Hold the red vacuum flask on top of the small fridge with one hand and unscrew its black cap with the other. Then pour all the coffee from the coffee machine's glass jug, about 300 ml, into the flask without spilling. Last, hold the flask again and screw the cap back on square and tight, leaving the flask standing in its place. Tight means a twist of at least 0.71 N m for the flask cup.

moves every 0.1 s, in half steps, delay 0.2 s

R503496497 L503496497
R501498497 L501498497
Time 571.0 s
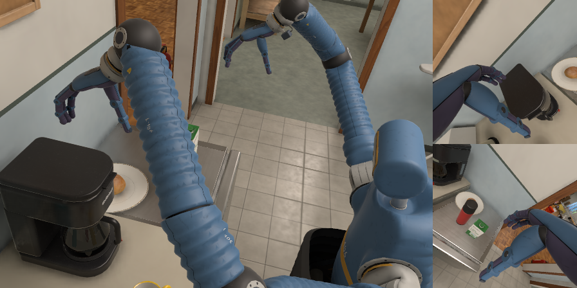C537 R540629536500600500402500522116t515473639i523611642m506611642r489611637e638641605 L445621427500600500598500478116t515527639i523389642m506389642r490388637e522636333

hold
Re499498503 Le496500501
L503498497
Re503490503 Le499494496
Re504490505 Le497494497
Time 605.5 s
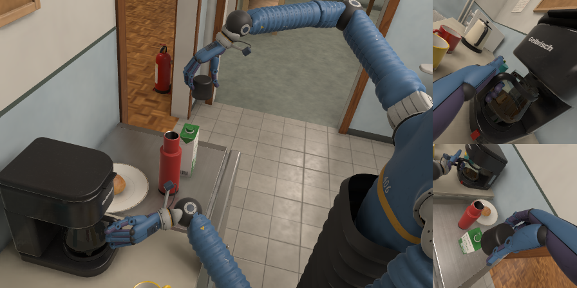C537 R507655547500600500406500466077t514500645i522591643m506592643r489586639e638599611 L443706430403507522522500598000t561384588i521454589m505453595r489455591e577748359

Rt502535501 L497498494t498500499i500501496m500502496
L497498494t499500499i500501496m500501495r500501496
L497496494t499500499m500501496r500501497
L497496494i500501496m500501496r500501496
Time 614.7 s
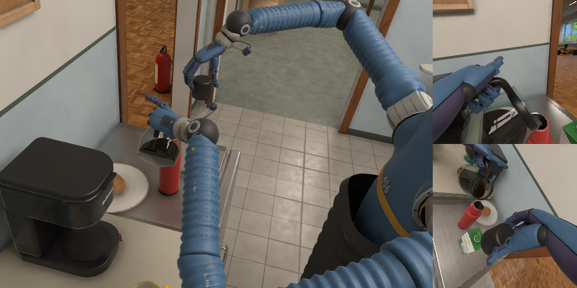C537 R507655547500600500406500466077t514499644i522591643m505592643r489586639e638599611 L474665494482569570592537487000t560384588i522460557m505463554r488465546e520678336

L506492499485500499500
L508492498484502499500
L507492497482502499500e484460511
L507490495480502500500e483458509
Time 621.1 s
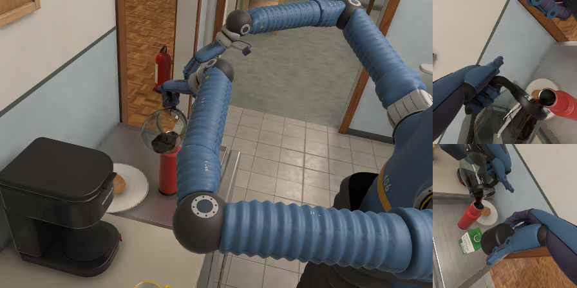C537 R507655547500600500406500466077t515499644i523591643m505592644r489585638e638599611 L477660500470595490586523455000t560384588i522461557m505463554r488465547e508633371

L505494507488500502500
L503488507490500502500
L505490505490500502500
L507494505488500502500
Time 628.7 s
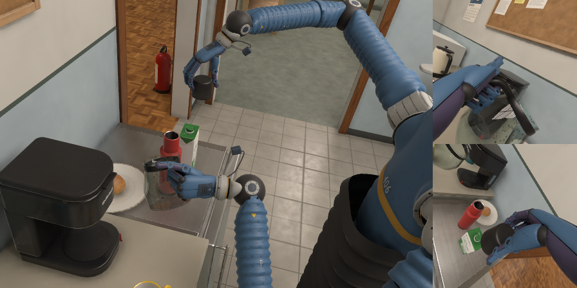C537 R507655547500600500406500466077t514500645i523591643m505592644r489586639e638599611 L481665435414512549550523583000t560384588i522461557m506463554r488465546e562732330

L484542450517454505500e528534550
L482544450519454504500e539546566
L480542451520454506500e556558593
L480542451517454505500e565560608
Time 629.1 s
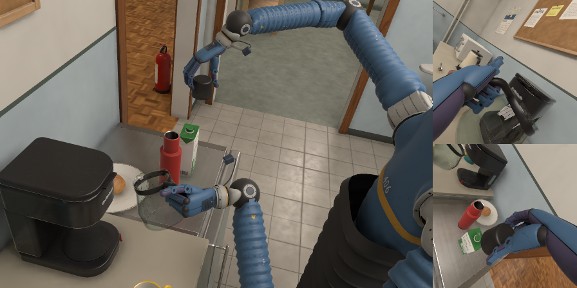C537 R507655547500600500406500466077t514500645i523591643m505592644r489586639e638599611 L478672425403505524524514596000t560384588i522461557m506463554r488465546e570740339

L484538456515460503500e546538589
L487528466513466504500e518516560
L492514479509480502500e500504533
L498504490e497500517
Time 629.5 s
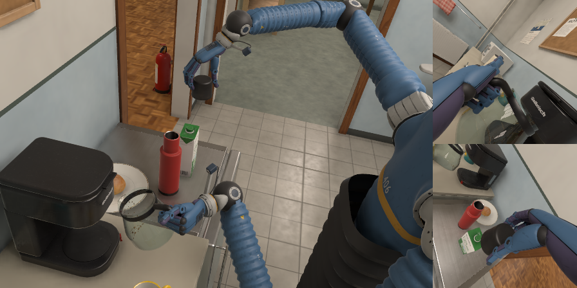C537 R507655547500600500406500466077t514500645i523591643m505592644r489586639e638599611 L473681414400500495495503600000t560384588i522461557m505463554r488465546e580749355

Le496500511
hold
hold
L502494500502498500500
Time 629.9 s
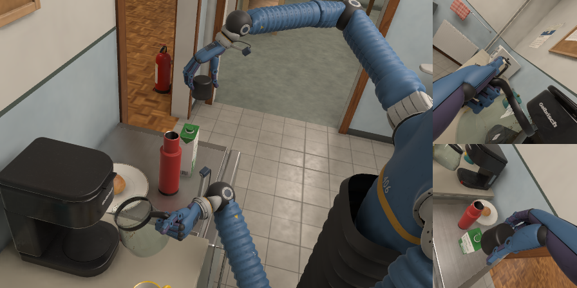C537 R507655547500600500406500466077t514500645i523591643m505592644r489586639e638599611 L473683412401499489489500599000t560384588i522461557m505463554r488465546e580749356

hold
hold
hold
hold
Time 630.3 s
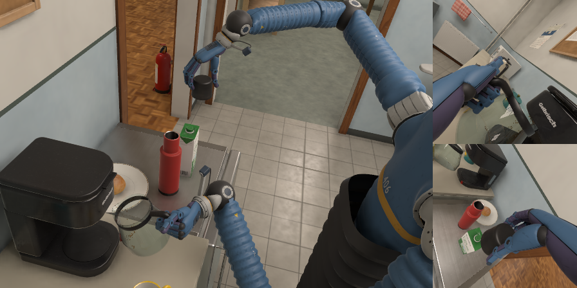C537 R507655547500600500406500466077t514500645i523591643m505592644r489586639e638599611 L473683412401500488488500599000t560384588i522461557m505463554r488465546e580749357

hold
hold
hold
hold
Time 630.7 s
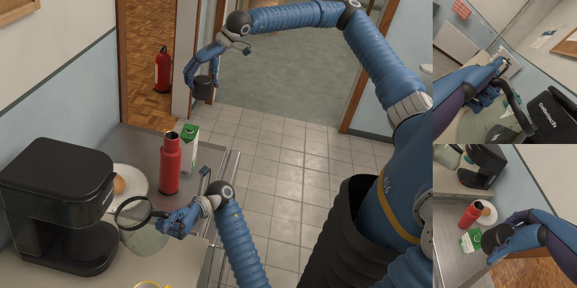C537 R507655547500600500406500466077t514500645i523591643m505592644r489586639e638599611 L473683412401500488488500599000t560384588i522461557m505463554r488465546e580749357

hold
hold
hold
hold
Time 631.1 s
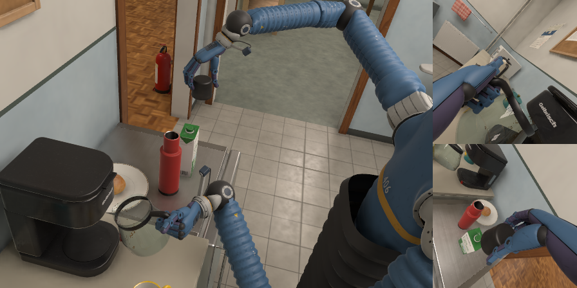C537 R507655547500600500406500466077t514500645i523591643m505592644r489586639e638599611 L473683412401500488488500599000t560384588i522461557m505463554r488465546e580749357

hold
hold
hold
L480508500502502500500
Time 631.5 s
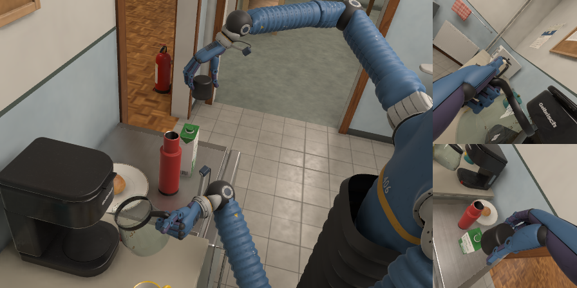C537 R507655547500600500406500466077t514500645i523591643m505592644r489586639e638599611 L473683412401500488488500599000t560384588i522461557m505463554r488465546e580749357

L458518502e485490505
Ri497469495m501484497r500496500 L446522504
L446520506
L444522507
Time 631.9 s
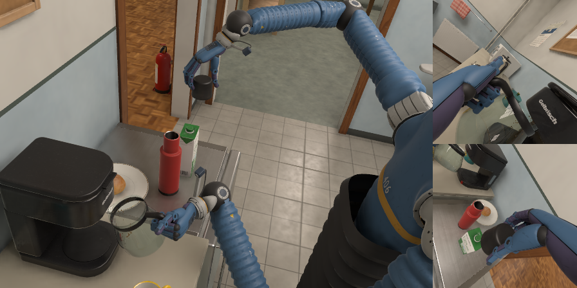C537 R507655547500600500406500466077t514500645i523591643m505592644r489586639e638599611 L467686413401500489489499599000t560384588i522461557m505463554r488465546e578748357

Rr501497500 L442522507500502498500e474488513
L441520509e470486514
L447514510e473486519
L471514506e487492517
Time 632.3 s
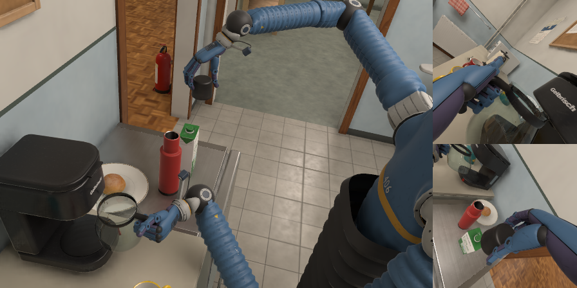C537 R507655547500600500406500466077t514500645i522591643m506592643r489586639e638599611 L456691415401499490490500599000t560384588i522461557m505463554r488465546e573746360

L496518499501500496500e503502507
L515522495502500491500e515508501
L523524492502500489500
L521526492502500487500
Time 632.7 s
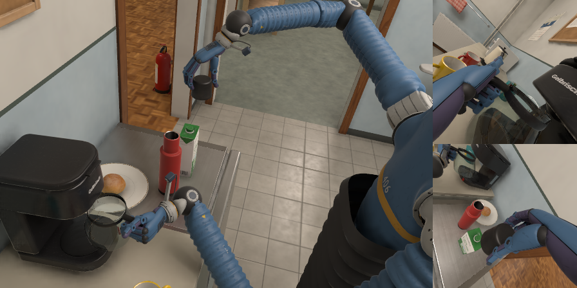C537 R506655547500600500406500466077t514500645i522591643m506592643r489586639e638599611 L450696416401501490490500599000t560384588i522461557m505463554r488465546e573746361

L511530496502500487500
L498530498504500487500
L484526501504500487500
L470514504t504501501
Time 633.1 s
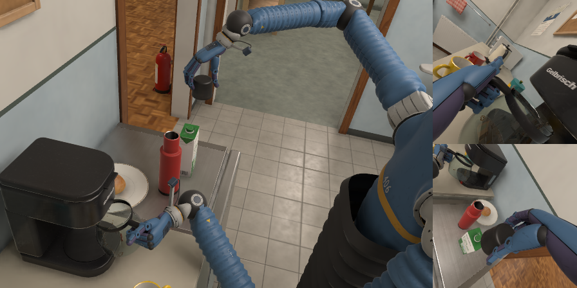C537 R507655547500600500406500466077t514500645i522591643m506592643r489586639e638599611 L454702415401509490490500599000t560384588i522461557m505463554r488465546e577748361

L462506503t507503501e474488515
L460502504t509504502e470484514
L460500504t509504502
L460500504
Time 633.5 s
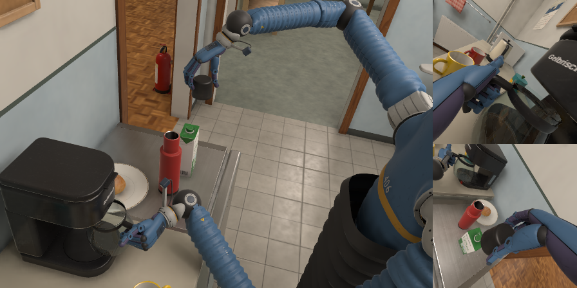C537 R507655547500600500406500466077t514500645i522591643m506592643r489586639e638599611 L446705417401514490490499599000t566387589i523461557m505463554r488465547e573746364

L460500506
L464500505t499500500
L472502503
L484504499
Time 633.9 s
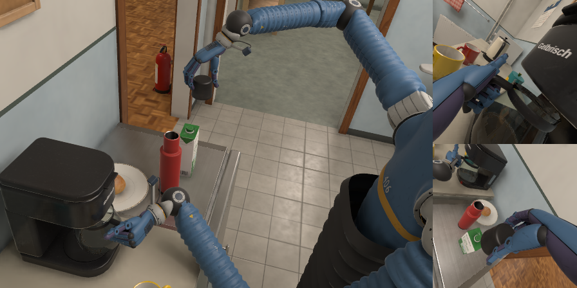C537 R507655547500600500406500466077t514500645i522591643m506592643r489586639e638599611 L439705418402514490490499599000t574390590i523461557m505463554r488465547e568743368

L495506497
hold
L499506496
hold
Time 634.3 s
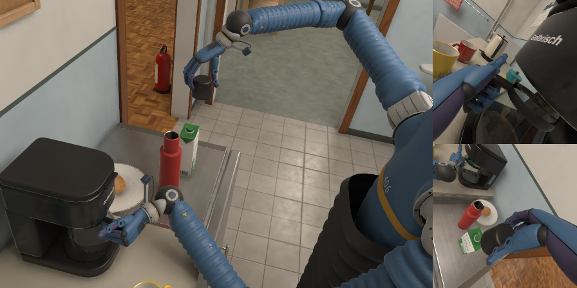C537 R507655547500600500406500466077t514500645i522591643m506592643r489586639e638599611 L437706419402514490490499599000t573389590i523461557m506463554r488465547e568742369

hold
hold
hold
hold
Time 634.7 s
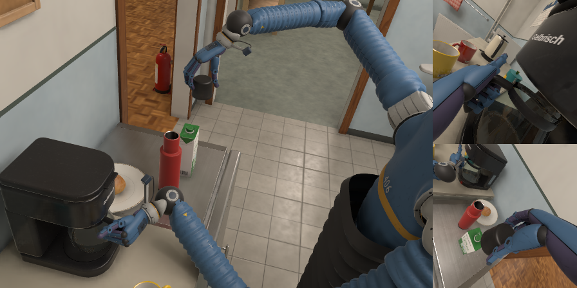C537 R507655547500600500406500466077t514500645i522591643m506592643r489586639e638599611 L436706419402514490490499599000t573389589i523461557m506463554r488465547e568742369

hold
hold
hold
hold
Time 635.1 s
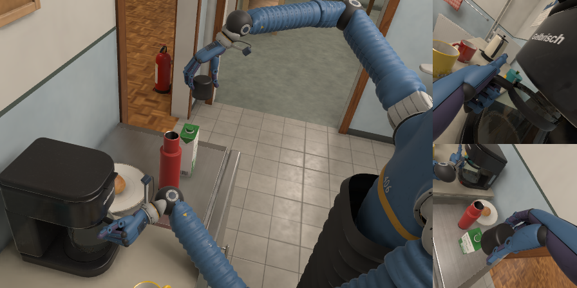C537 R507655547500600500406500466077t514500645i522591643m506592643r489586639e638599611 L436706419402514490490499599000t573389589i523461557m506463554r488465547e568742369

hold
hold
L503504504i500498497m500498496r500498497
L508502509i500499501m500499502r500500503e497498505
